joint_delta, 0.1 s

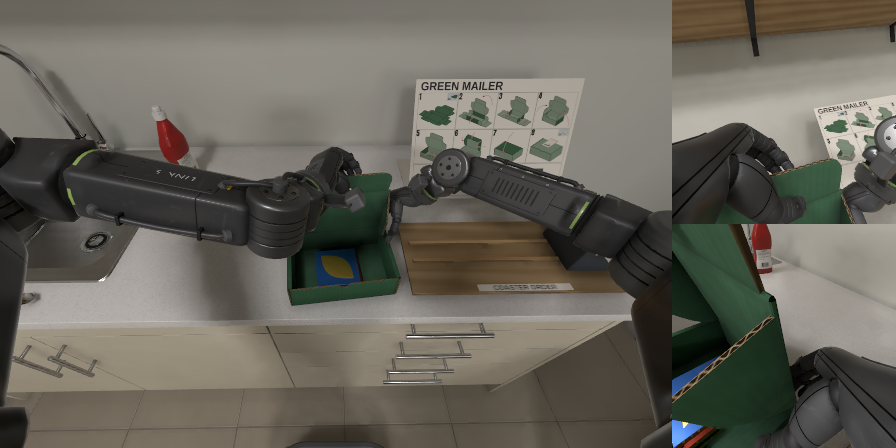R joints 77 42 -87 84 109 -54 11, 537 -93 983, -47 35 -81, 79 57 -22, 56, tips 12 6 105, 18 75 106, 3 74 105, -11 75 103, -23 76 91. L joints 100 33 -103 129 17 -70 132, 504 -34 1147, 42 -58 -70, -90 -13 -42, 24, tips 13 -20 104, 18 -56 106, 3 -57 105, -11 -57 102, -23 -58 92. Torso joints 779. Base. Head 0 48. Camera 134 0 1447, 67 0 -74, 0 -100 0

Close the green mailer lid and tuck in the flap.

R493496497495501506487505t500496500i500502500m500502500r500502500l500502500 L498499499498497500500492t500496500i500506500m500505500r500505500l500505500 B500500500
